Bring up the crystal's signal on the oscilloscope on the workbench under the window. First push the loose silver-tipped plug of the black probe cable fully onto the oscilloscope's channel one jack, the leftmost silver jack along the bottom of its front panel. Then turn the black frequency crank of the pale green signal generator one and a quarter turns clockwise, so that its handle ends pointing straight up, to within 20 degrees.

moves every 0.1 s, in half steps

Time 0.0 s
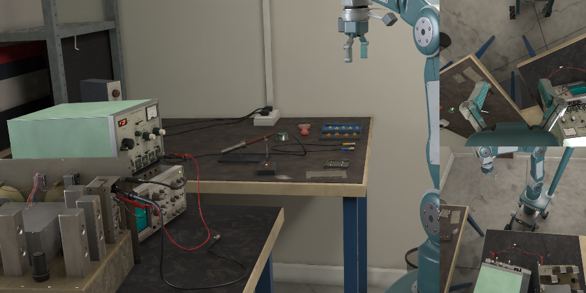C514 R581543641500600501438500422070

R502498500
B496503500
B486511500
B472520499
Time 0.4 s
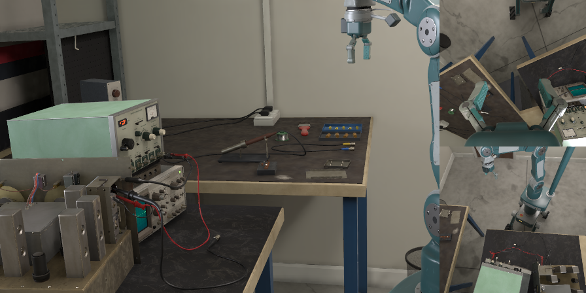C514 R583543638500600500438500422070

B463527499
B459530499
B462528499
B471521499
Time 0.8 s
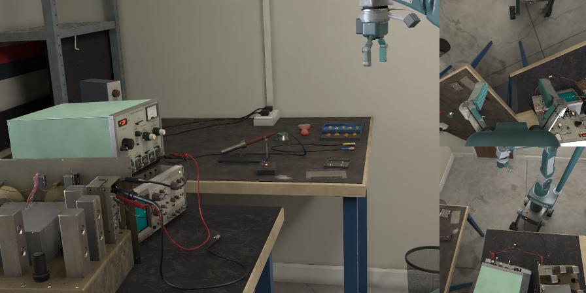C514 R588542616500600501438501422070

R503498504 B484511500
hold
hold
hold
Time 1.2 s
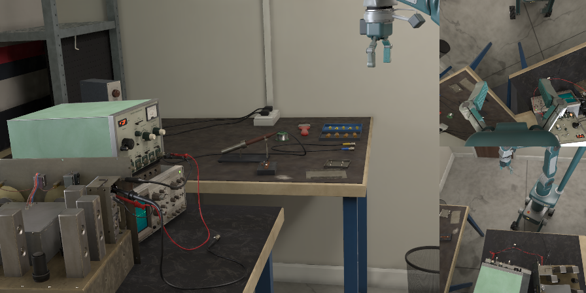C514 R589542614500600501438500422070

hold
hold
hold
hold
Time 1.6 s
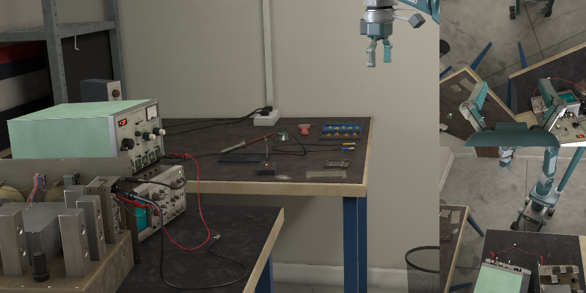C514 R589542614500600501438500422070

hold
hold
hold
R465526498506512501460
R429556497513522504460
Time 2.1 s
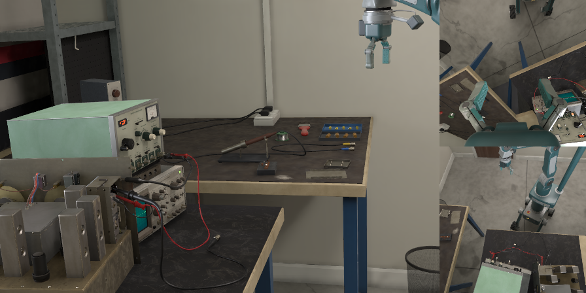C514 R586545614500600502435502424068

R416568495517526505460
R418566497517528505469
R416564497517528505500
R416564497517526505500
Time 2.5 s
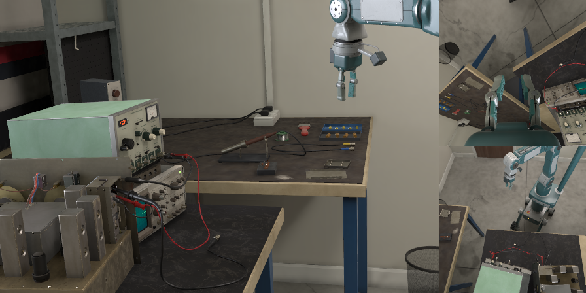C514 R567560613498599515421507439026

R416566495517526505500
R416566497517526505500
R418566497517528505500
R416568497517528505500
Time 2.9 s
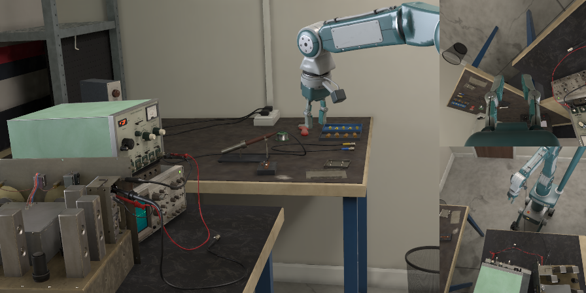C514 R549575613499596527410511458026

R418564497517526505500
R418564497517526505500
R418564497517526505500
R416566497517526505500
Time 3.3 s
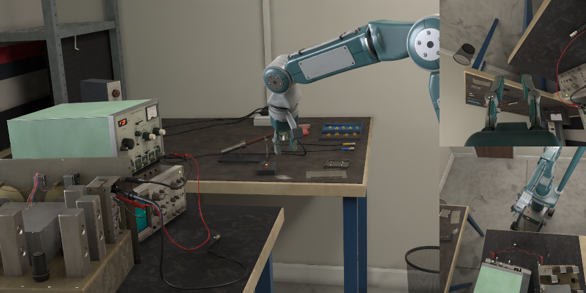C514 R530590612503592538403512478026

R419564499517526505500
R418566497517526505500
R418566497517526507500
R418566497517526507500
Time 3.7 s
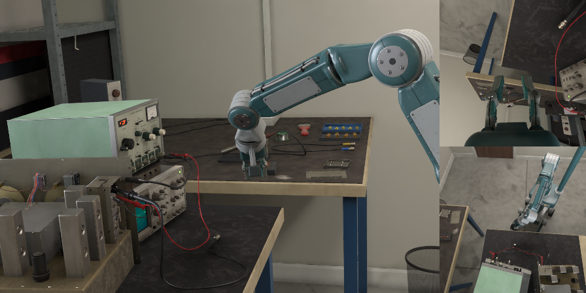C514 R512605611508587548400510499026

R421566499517526505500
R425564498517526503500
R433568499515526506500
R441568499515522506500
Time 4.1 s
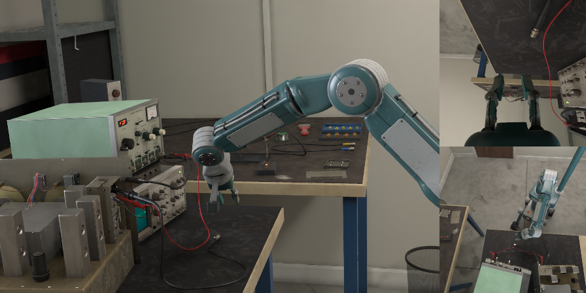C514 R497618611515582555402506518026

R447570498515522504500
R453566497513520504500
R473538498509512503500
R494510501
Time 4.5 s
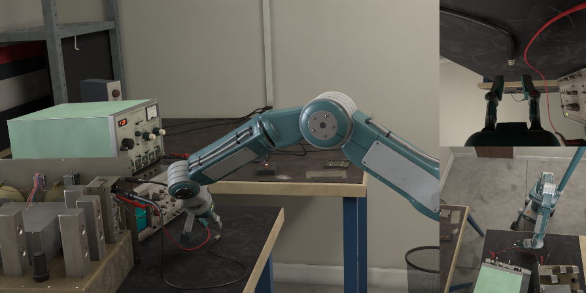C514 R485634610523577560406501534026

hold
hold
hold
hold
R504494499
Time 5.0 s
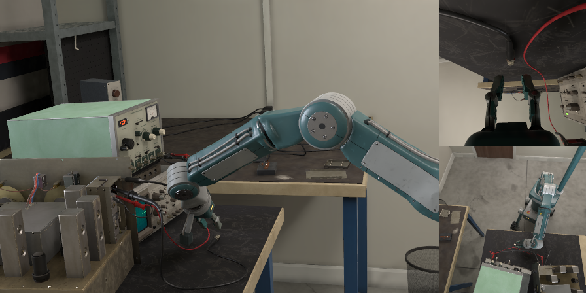C514 R485634611522576561406500534026

hold
R504494499
hold
hold
hold
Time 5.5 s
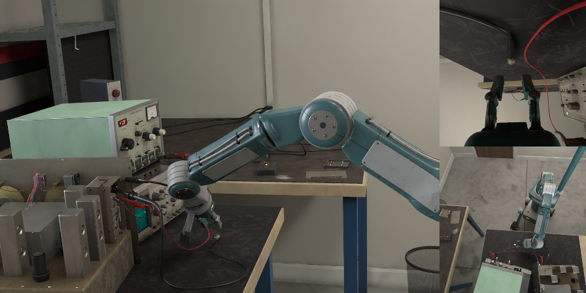C514 R485633610522576560406500534026

R504524497500504500500
R505550495500506502500
R506550497
R504530499
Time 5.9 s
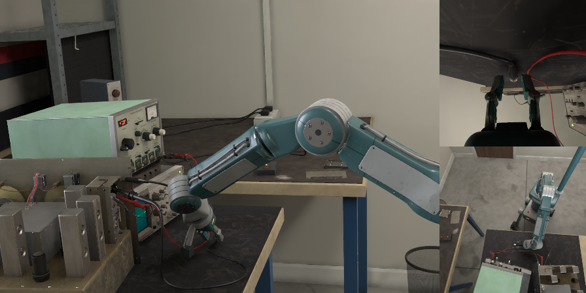C514 R486642610524576560407500537026

R502514500
hold
hold
R502496500500500500474
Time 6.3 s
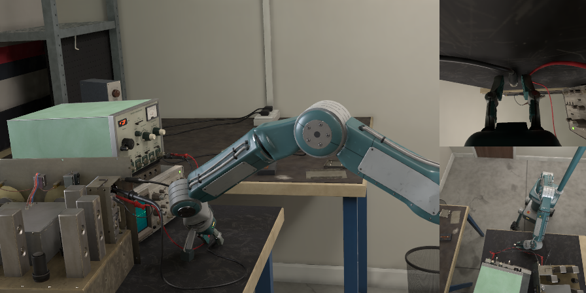C514 R485644610523576560407500537026

hold
hold
hold
hold
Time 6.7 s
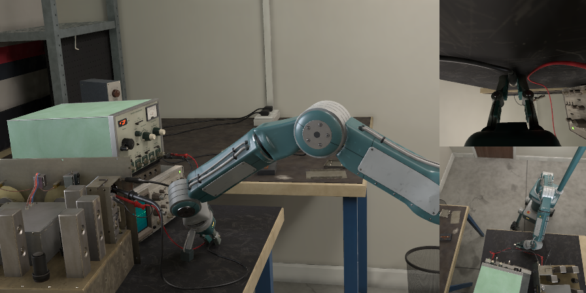C514 R485643610524576560407500537012

hold
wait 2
R502478502498492500500
R502460502496484501500
R499460504494476501500
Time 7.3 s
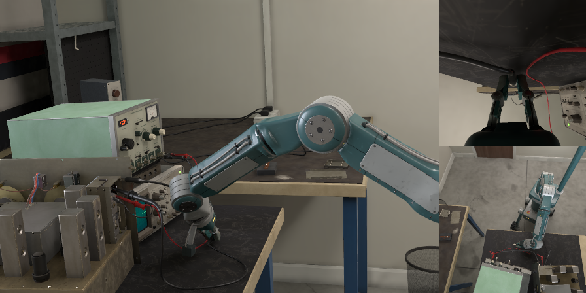C514 R485640610520577560405500531012

R497474507492472499500
R495484509490470500500
R494488511490468500500
R494492511490466500500
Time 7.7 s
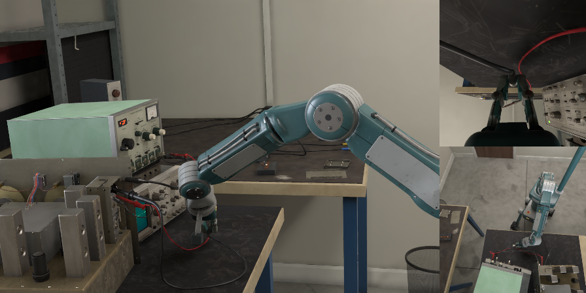C514 R484636612507581558400502509012

R493492509490466502500
R493492509490466500500
R494492511490466500500
R494490511490466500500
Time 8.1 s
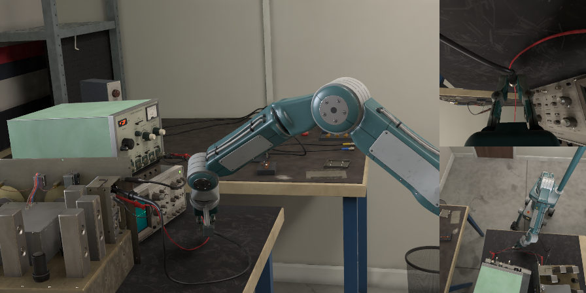C514 R482635614493585552402503482012

R494492511490466502500
R492494511492468501500
R490494514496466501500
R490496516498466502500
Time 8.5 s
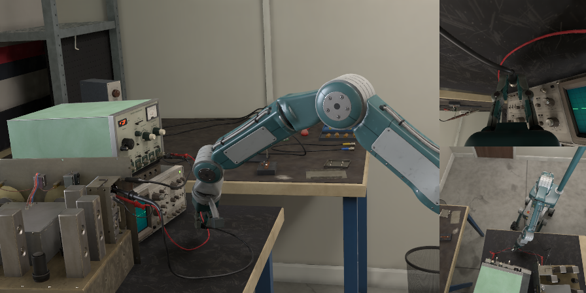C514 R479634617481588544409501458012

R489496518499466504500
R489498518501468506500
R487500520505468507500
R485504521507466507500
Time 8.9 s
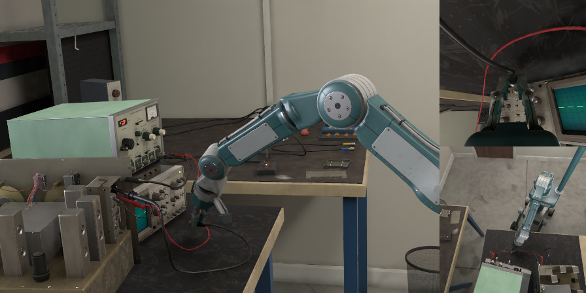C514 R476635620469587539420499439012

R485504521508466509500
R485504521508466509500
R483502523509468509500
R480502524508470509500
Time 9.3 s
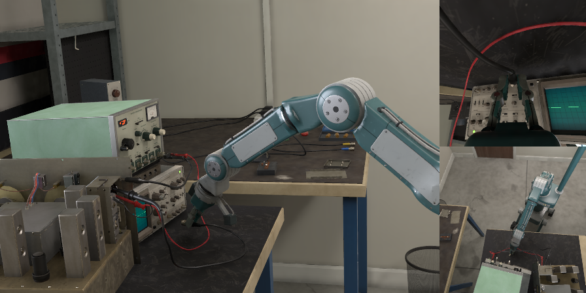C514 R472636625453582534440499420012

R475502522508470509500
R467504522505472505500
R462504518503478504500
R475502510500486502500
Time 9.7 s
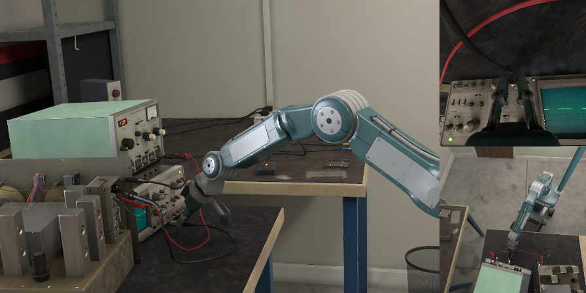C514 R464638630444579526457500410012

hold
hold
hold
R493498505
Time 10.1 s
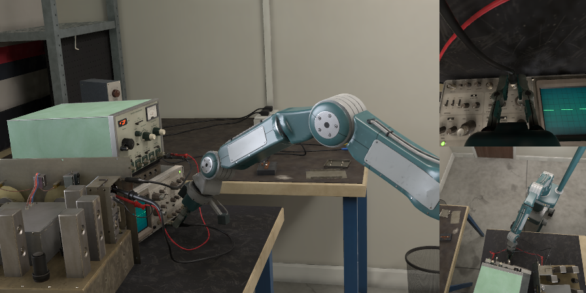C514 R463638630443578525459500409012

R485498508
R487498506
R492494503500500500500
hold
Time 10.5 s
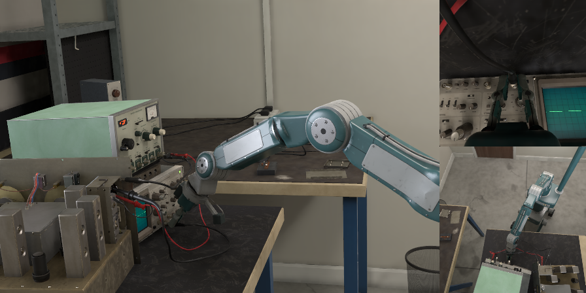C514 R460638632443579525459500409012

hold
hold
R498496502
R494496503
R492496503
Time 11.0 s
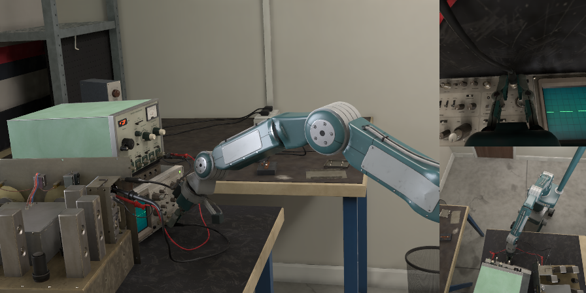C514 R459638632444579525459500409012

R491496506
R489496506
R485496507
R483494509
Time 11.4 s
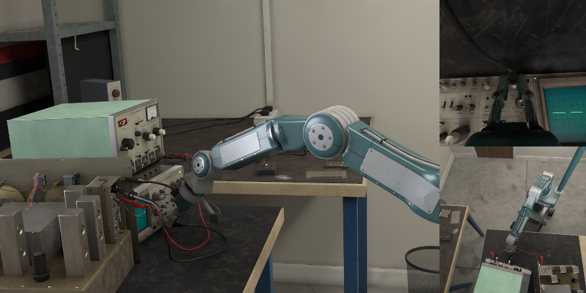C514 R458638633444580524460500409012

R481494509
hold
R491494506
hold
hold
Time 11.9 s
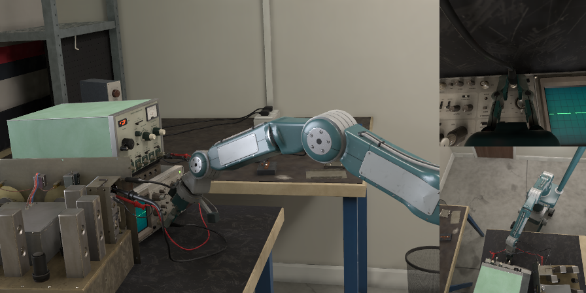C514 R457638633445580524460500409012

R498494502
R506494499
R508494497
hold
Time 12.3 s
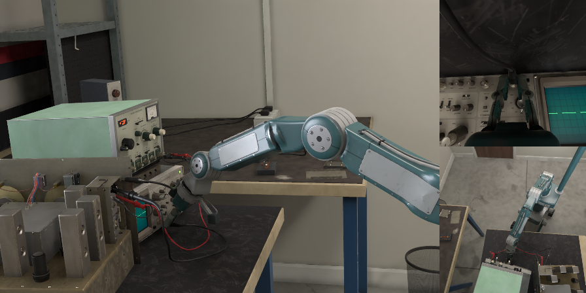C514 R457638633443579525459500409012

hold
R506494499500500500514
hold
hold
